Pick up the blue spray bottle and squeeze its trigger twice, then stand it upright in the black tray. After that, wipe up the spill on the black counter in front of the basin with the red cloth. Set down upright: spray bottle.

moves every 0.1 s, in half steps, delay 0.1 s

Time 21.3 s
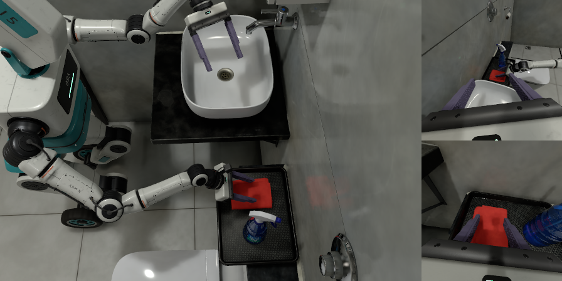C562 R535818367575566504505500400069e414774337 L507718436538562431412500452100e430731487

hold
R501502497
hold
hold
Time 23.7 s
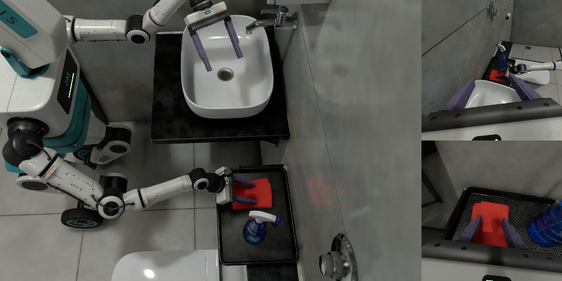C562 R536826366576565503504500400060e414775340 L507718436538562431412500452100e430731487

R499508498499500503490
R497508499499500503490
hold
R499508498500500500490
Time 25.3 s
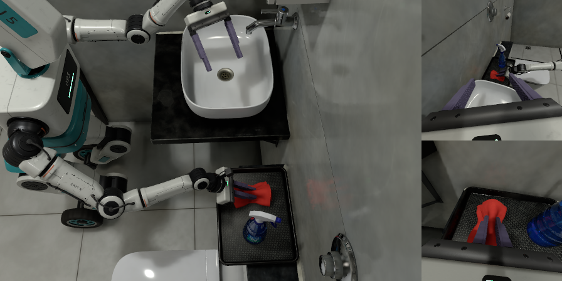C562 R536826366576565503504500400018e414775340 L507718436538562431412500452100e430731487

R497510499499500503491
R499510498499500503491
R499510498499500503491
hold
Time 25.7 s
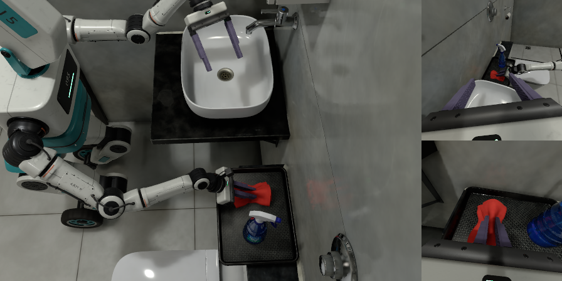C562 R537826366576565504504500400017e414775340 L507718436538562431412500452100e430731487

hold
R499486498
R496468498
R491442501500498500500
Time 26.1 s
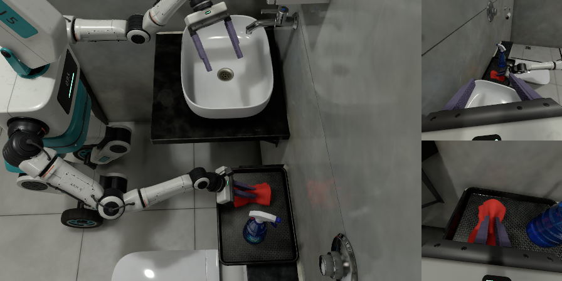C562 R536824366575566503504500400017e414775340 L507718436538562431412500452100e430731487

R480418506502496499500
R457410511500490500500
R437416517500484500500
R421430522500478500500
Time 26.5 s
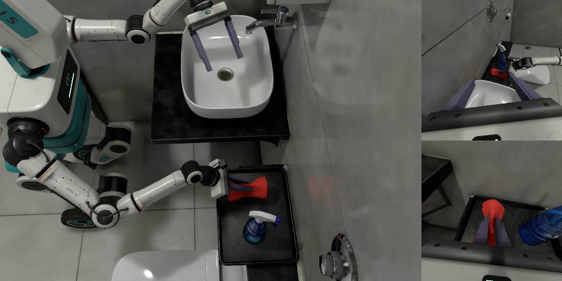C562 R529807368575565507510500400016e412772332 L507718436538562431412500452100e430731487

R411440524499476503500
R407444526499474503500
R407444526501474502500
R406444527501474502500
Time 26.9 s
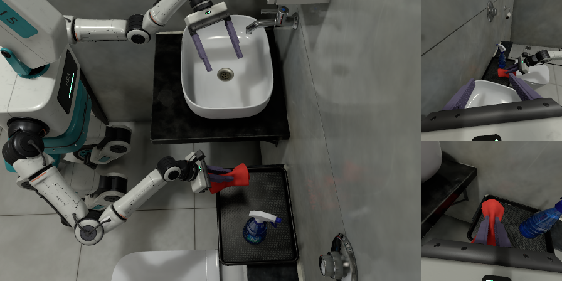C562 R508792373573565522529500404016e401768315 L507718436538562431412500452100e430731487

R405446530499474503500
R407448540499472503500
R408452549501472502500
R413456561501472502500
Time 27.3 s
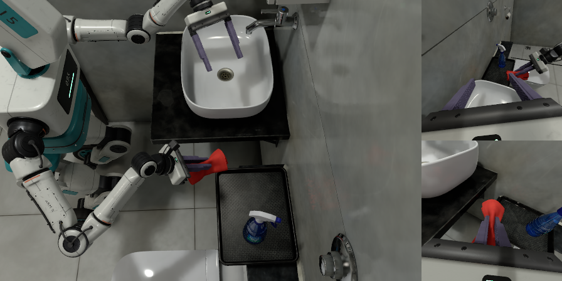C562 R490781380568566533544499410016e396764308 L507718436538562431412500452100e430731487

R417462570501470502500
R421468581500470500500
R430474590500472500500
R438482599501474502500
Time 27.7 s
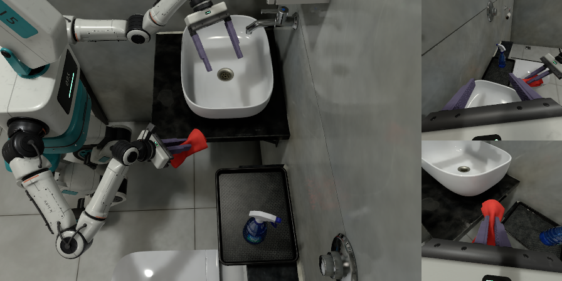C562 R471773399559566547563499422016e398762308 L507718436538562431412500452100e430731487

R444490602499474503500
R450492603500476500500
R451494605500476500500
R453496604501476502500
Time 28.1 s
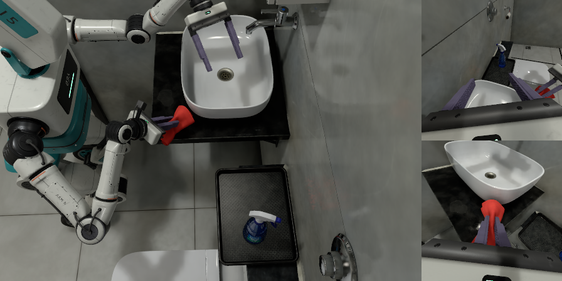C562 R459771421549567556576499434016e410765322 L507718436538562431412500452100e430731487

R453496604501476502500
R453494604500476500500
R453496601500478500500
R455506597501478502500
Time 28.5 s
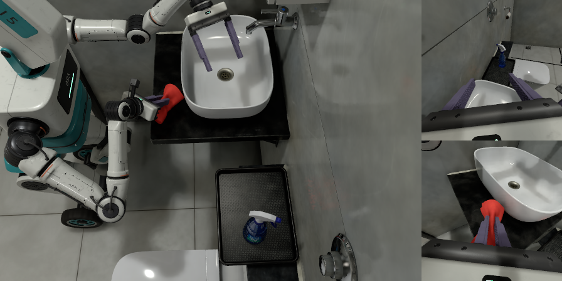C562 R451770441540567562584500446016e418767334 L507718436538562431412500452100e430731487

R458520586500480500500
R472544553502486499500
R490560521
R499554503
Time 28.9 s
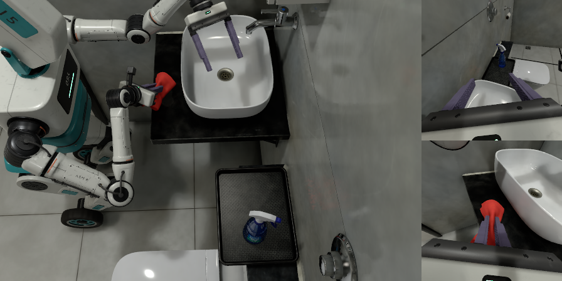C562 R444779457533567567590500456016e420771347 L507718436538562431412500452100e430731487

R500540500
R499532498
R499526498
R499518498
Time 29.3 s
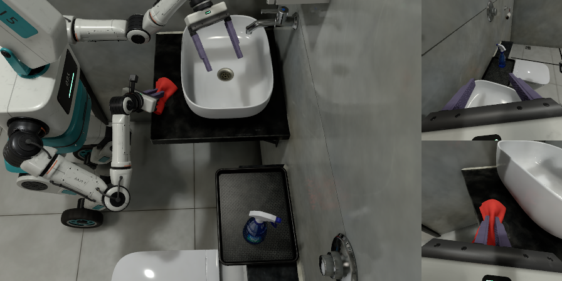C562 R444785457533566567590500456016e417775345 L507718436538562431412500452100e430731487

hold
hold
hold
hold
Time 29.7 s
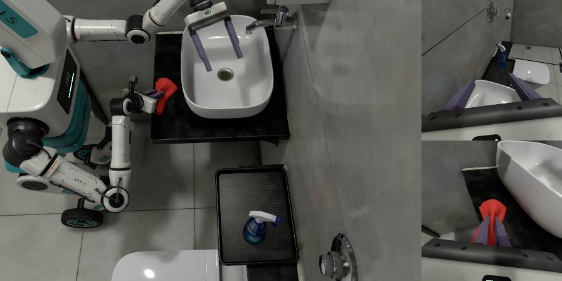C562 R444785457533565568590500456016e416775344 L507718436538562431412500452100e430731487

hold
R498512497495498503500
R497512495493498504500
R498510494493498504500
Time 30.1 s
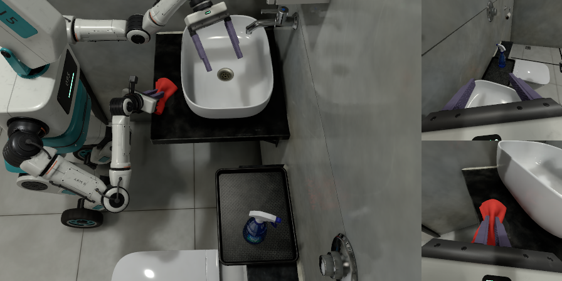C562 R443785457532566568590500457016e416775344 L507718436538562431412500452100e430731487

R506508494493500504500
R512508497495504503500
R518508498497506502500
R521508499
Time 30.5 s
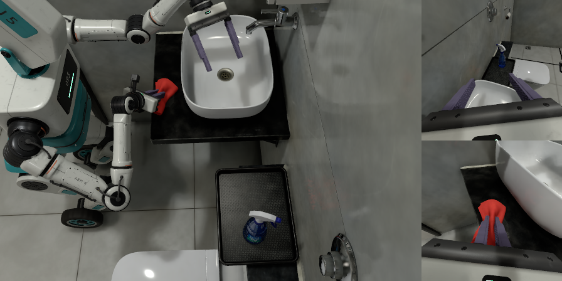C562 R445785456532568566590501456016e417774345 L507718436538562431412500452100e430731487

R522508500497504499500
R521506499497506499500
R519508500498506501500
R522508500498506501500
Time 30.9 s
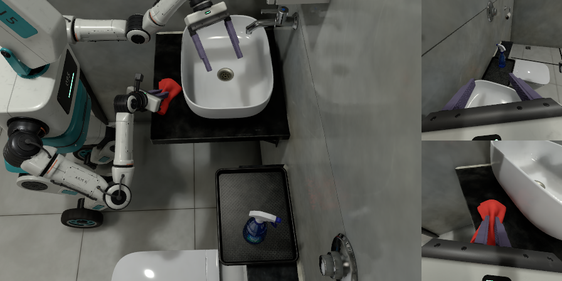C562 R448785457534568565588501453016e418774346 L507718436538562431412500452100e430731487

R521508499497506499500
R522508498497506499500
R521508496498506501500
R521508492498506501500
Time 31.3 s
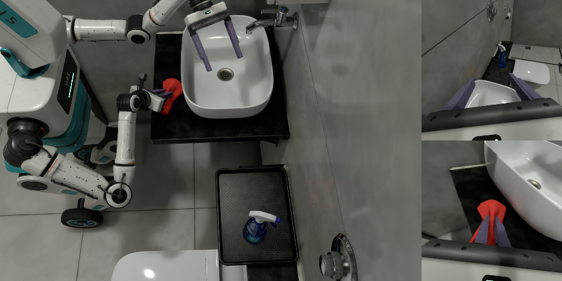C562 R452786457537568563586501449016e419773347 L507718436538562431412500452100e430731487

R519508485497506499500
R518508479497506499500
R511506476
R507506474
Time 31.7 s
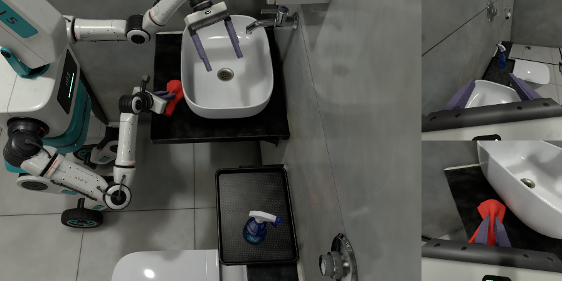C562 R456785453539568562585500447016e418773345 L507718436538562431412500452100e430731487

R506508472
R503508475498502501500
R494506475
R484506479497500502500
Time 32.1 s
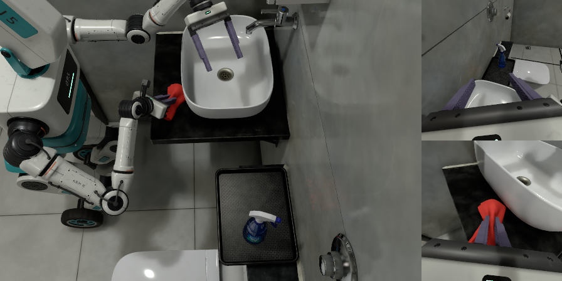C562 R456785449539567563584500446016e417773341 L507718436538562431412500452100e430731487

R475508487497496502500
R469506496498494501500
R467506504498494501500
R471508511
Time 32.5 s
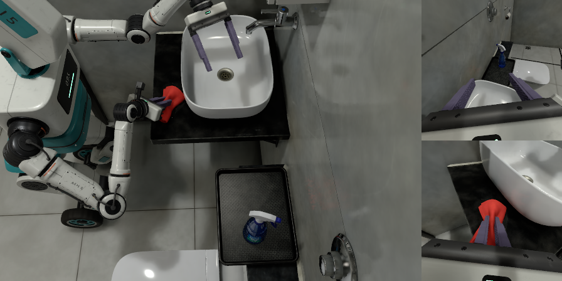C562 R451785447538567563586500449016e415773338 L507718436538562431412500452100e430731487

R480508520498496504500
R487508527
R494508532
R497508533
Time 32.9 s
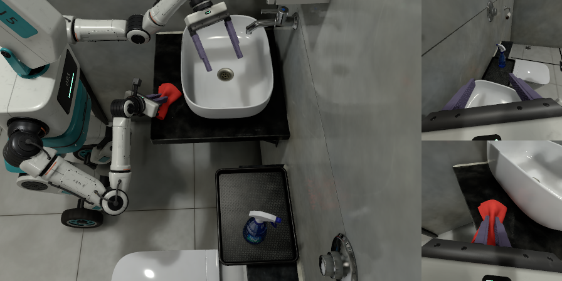C562 R447786453536568564587500450016e417774344 L507718436538562431412500452100e430731487

R497508533
R499508532
R501508531
R504508528498502501500
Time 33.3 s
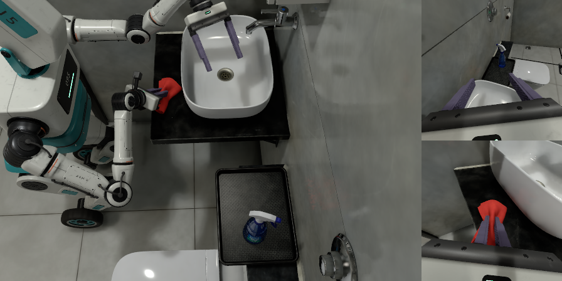C562 R447786459536568564587500450016e418774349 L507718436538562431412500452100e430731487

R511508524
R517508520498504501500
R522508512
R523508507500504500500
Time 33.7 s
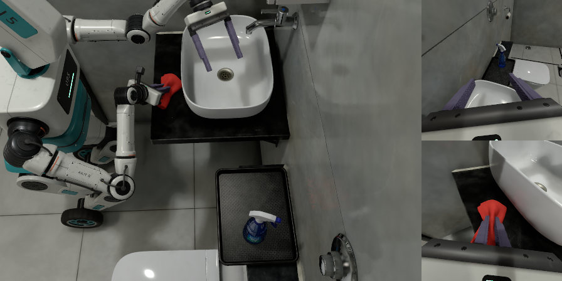C562 R450786464537568563586500449016e420774354 L507718436538562431412500452100e430731487

R527508504500506500500
R527508504498506501500
R525508503
R524508501497504499500
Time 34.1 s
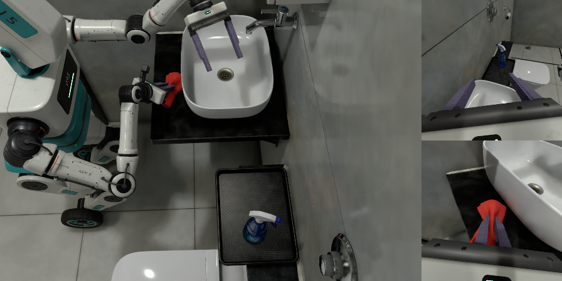C562 R455786465539568562585501447016e421773356 L507718436538562431412500452100e430731487

hold
hold
R504508500498502501500
hold
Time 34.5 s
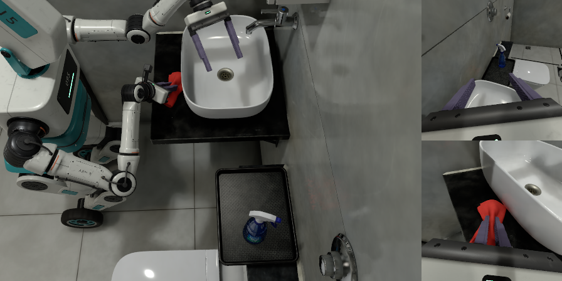C562 R457786465540568562584500446016e421773357 L507718436538562431412500452100e430731487

hold
hold
hold
hold
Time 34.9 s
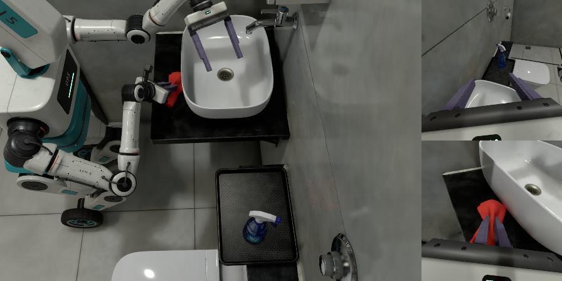C562 R457786465540568562584500446016e421773357 L507718436538562431412500452100e430731487

hold
R504508488
R505508478
R505508471498502501500
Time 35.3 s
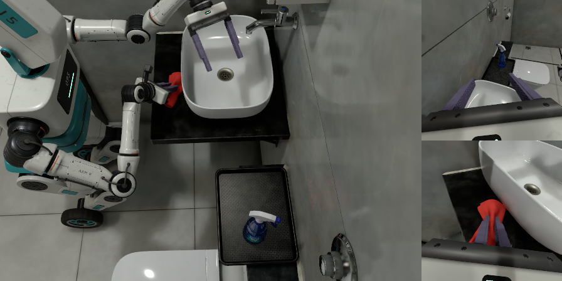C562 R457785464540568562584500446016e421773356 L507718436538562431412500452100e430731487

R505508471
R505508471
R506508468
R506508468
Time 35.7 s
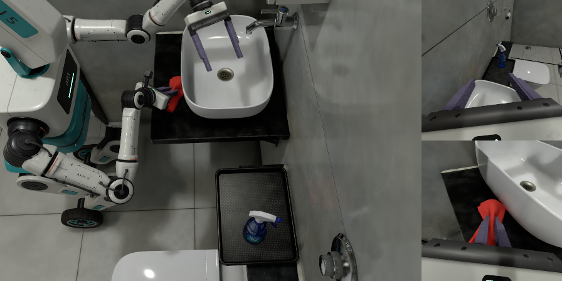C562 R458785458540567562584500445016e419773349 L507718436538562431412500452100e430731487

R505508471
R505508471498502501500
R505508471
R504508469
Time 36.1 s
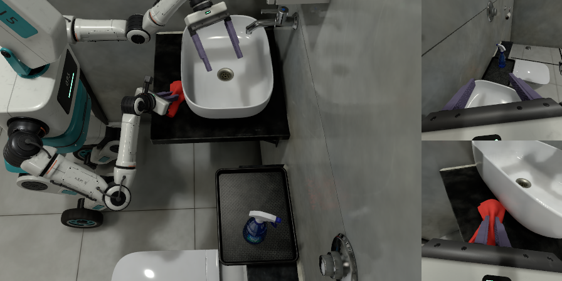C562 R458785452540567562584501445016e418773344 L507718436538562431412500452100e430731487

R504508469
R504508469
R505508471
R507508470
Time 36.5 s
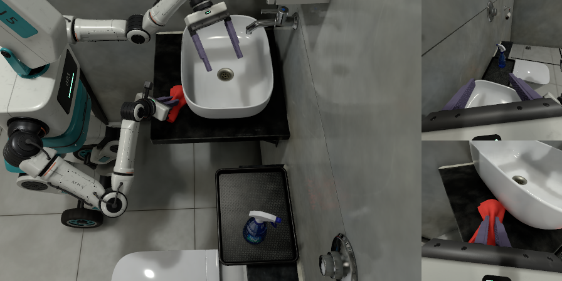C562 R459785447540567562584500445016e416773340 L507718436538562431412500452100e430731487

R507508470
R504508469
R504508469
R505508471497502499500
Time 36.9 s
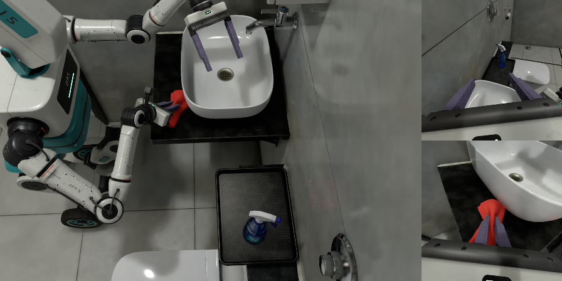C562 R460785441540567562584500445016e413772333 L507718436538562431412500452100e430731487

R505508471
R504508469
R504508469
R504508469
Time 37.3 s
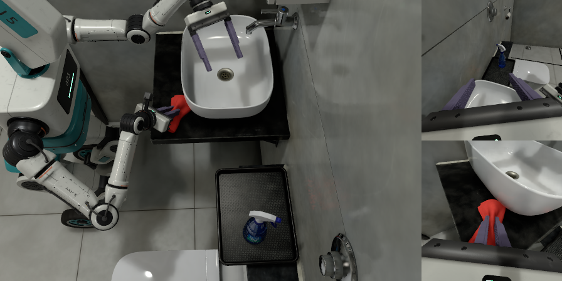C562 R460785436541567562583500445016e411771330 L507718436538562431412500452100e430731487

R505508471
R507506470
R504506469498502501500
R506504468
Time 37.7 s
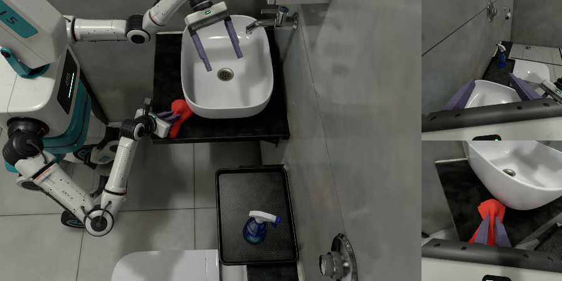C562 R461785430541567562583500445016e409770325 L507718436538562431412500452100e430731487

R504494469
R503466479
R504438483498504501500
R508426464498512501500
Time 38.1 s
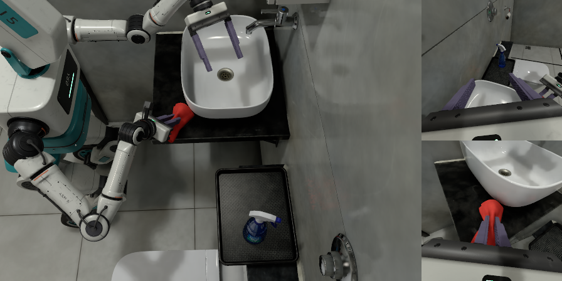C562 R462781425541567561583500444016e407768320 L507718436538562431412500452100e430731487

R516430435500522500500
R521446411500530500500
R522464398500536500500
R521472396500536500500
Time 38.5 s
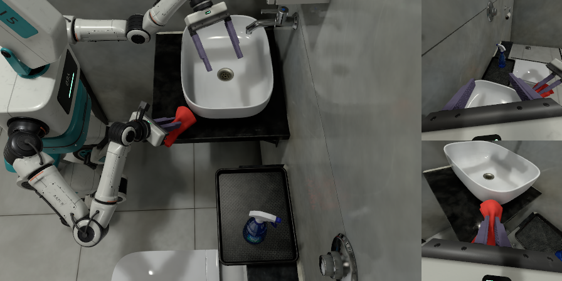C562 R465767409551568553572500430016e407760315 L507718436538562431412500452100e430731487

R520476404500532500500
R515482424500526500500
R510488449500518500500
R505494475498510501500
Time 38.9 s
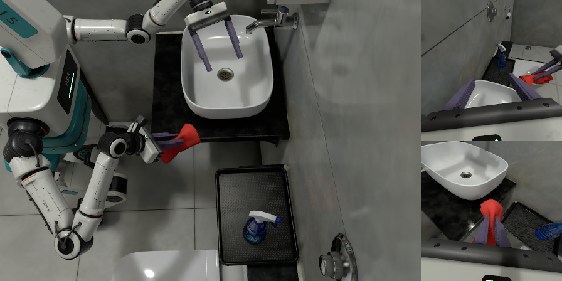C562 R469762390562567541555500416016e397754304 L507718436538562431412500452100e430731487

R504498491
R502500499499504498500
hold
hold
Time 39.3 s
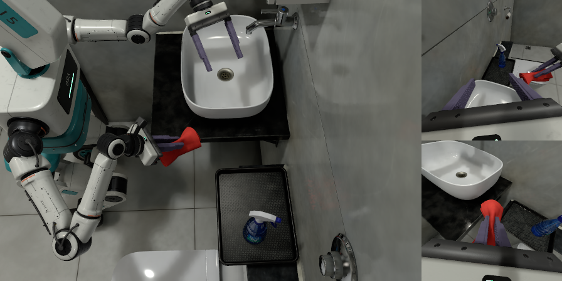C562 R469762389563567539553500415016e397753304 L507718436538562431412500452100e430731487

R500500500
hold
hold
hold
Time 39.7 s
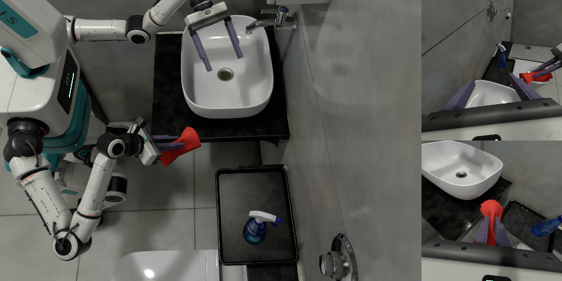C562 R469762389563567539553499415016e397753304 L507718436538562431412500452100e430731487

hold
hold
hold
R500504519500496500500
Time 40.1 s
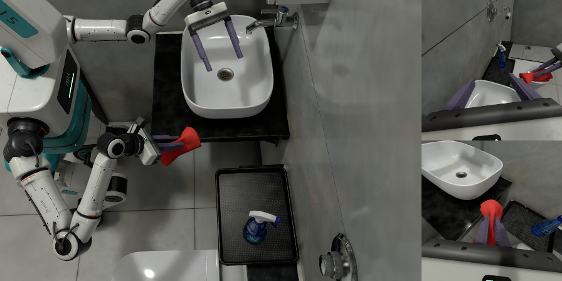C562 R469762389563567539553499415016e397753304 L507718436538562431412500452100e430731487

R500512540500490500500
R500520564500484500500
R500524585502478499500
R499528598502472499500
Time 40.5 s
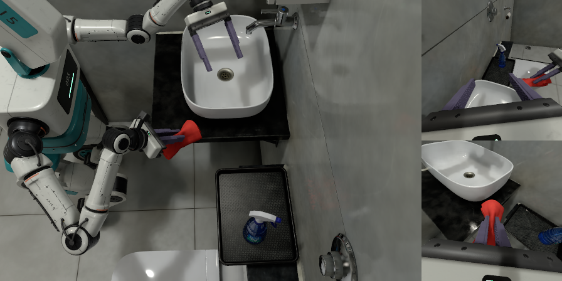C562 R469765399559567545561500421016e402756308 L507718436538562431412500452100e430731487

R497534599502472499500
R498544582502478499500
R497552559500484500500
R499554532500490500500
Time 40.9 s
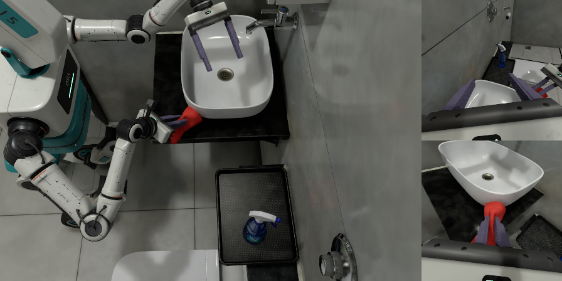C562 R469774419550567555574500433016e410763320 L507718436538562431412500452100e430731487

R500552514502494499500
R499546506
R500536500500498500500
R499520498
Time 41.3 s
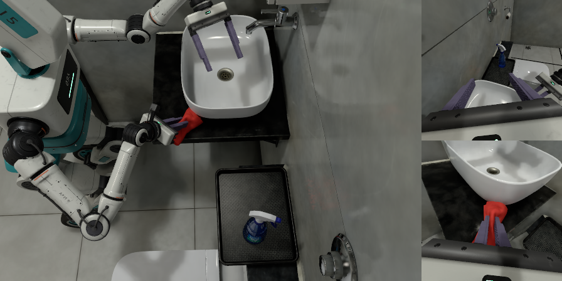C562 R469784422548566557577500436016e407768321 L507718436538562431412500452100e430731487

R499510498
hold
hold
hold
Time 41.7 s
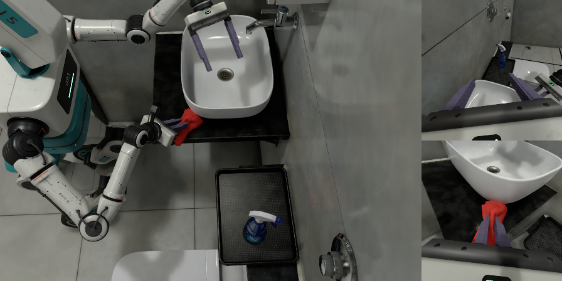C562 R469785422548566558577500436015e406769321 L507718436538562431412500452100e430731487

hold
hold
hold
R499506498498498504500
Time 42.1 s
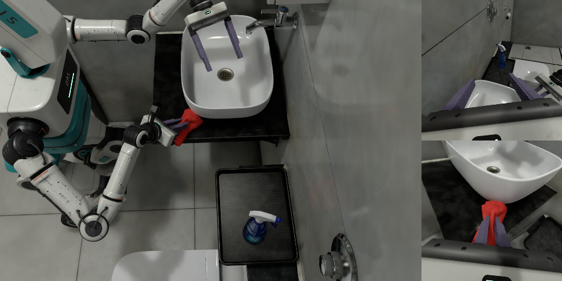C562 R469785422548566558577500436015e406769321 L507718436538562431412500452100e430731487

R497508499
hold
hold
R501508502
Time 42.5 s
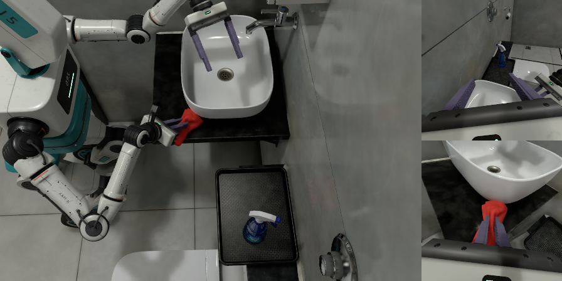C562 R469785422547567558577500436015e406769321 L507718436538562431412500452100e430731487

R503508505
R505506508
R506506510
R506508510
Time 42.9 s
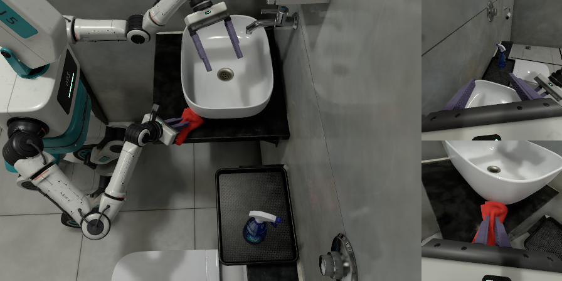C562 R470785423547567557577500436015e407769322 L507718436538562431412500452100e430731487

R506506510
R505506508
hold
hold
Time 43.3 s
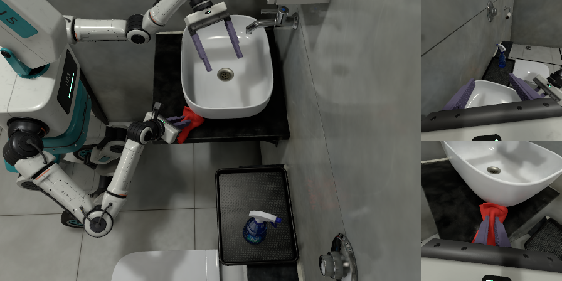C562 R471785425547567557577500436015e409769324 L507718436538562431412500452100e430731487

hold
hold
hold
hold
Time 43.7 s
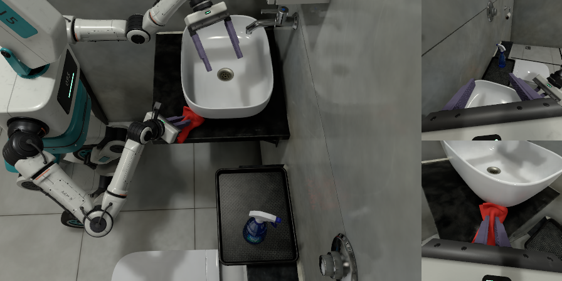C562 R471785425547567557577500436015e409769324 L507718436538562431412500452100e430731487

hold
hold
hold
hold
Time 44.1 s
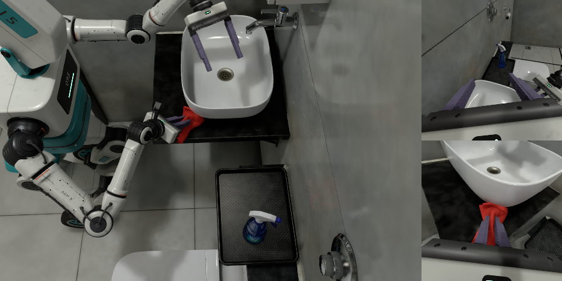C562 R471785425547567557577500436015e409769324 L507718436538562431412500452100e430731487

R500488500
R500470500
R501448494498500501500
R500432481498504501500
